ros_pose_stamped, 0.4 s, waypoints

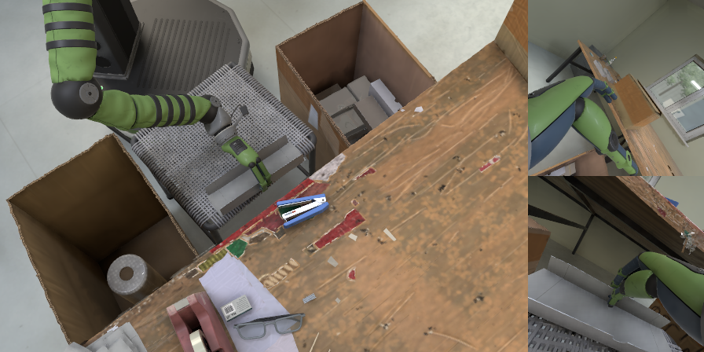R 468 -568 472, 36 -37 -86, 59 -62 52, 0, tips 15 37 146, 23 50 143, 6 50 144. L 690 94 952, 36 -93 -9, -93 -36 0, 118, tips 15 27 141, 23 -110 144, 6 -110 144. Camera 657 -1121 1787, -13 40 -91, 99 14 -8
right_pose: {position: {x: 0.4676, y: -0.5681, z: 0.4719}, orientation: {x: 0.894, y: 0.358, z: 0.103, w: 0.247}}
right_gripper: {position: 0.0000}
right_thumb: {thumb_x: 0.0152, thumb_y: 0.0373, thumb_z: 0.1458}
right_index: {index_x: 0.0228, index_y: 0.0502, index_z: 0.1434}
right_middle: {middle_x: 0.0056, middle_y: 0.0503, middle_z: 0.1437}
left_pose: {position: {x: 0.6900, y: 0.0939, z: 0.9520}, orientation: {x: 0.609, y: -0.419, z: 0.555, w: 0.381}}
left_gripper: {position: 0.1181}
left_thumb: {thumb_x: 0.0151, thumb_y: 0.0275, thumb_z: 0.1409}
left_index: {index_x: 0.0232, index_y: -0.1102, index_z: 0.1438}
left_middle: {middle_x: 0.0061, middle_y: -0.1103, middle_z: 0.1437}

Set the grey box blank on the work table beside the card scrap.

right_pose: {position: {x: 0.4674, y: -0.5660, z: 0.4719}, orientation: {x: 0.894, y: 0.358, z: 0.103, w: 0.249}}
right_thumb: {thumb_x: 0.0161, thumb_y: 0.0454, thumb_z: 0.1452}
right_index: {index_x: 0.0208, index_y: 0.0411, index_z: 0.1393}
right_middle: {middle_x: 0.0056, middle_y: 0.0443, middle_z: 0.1397}
left_pose: {position: {x: 0.6905, y: 0.0936, z: 0.9518}, orientation: {x: 0.609, y: -0.419, z: 0.555, w: 0.381}}
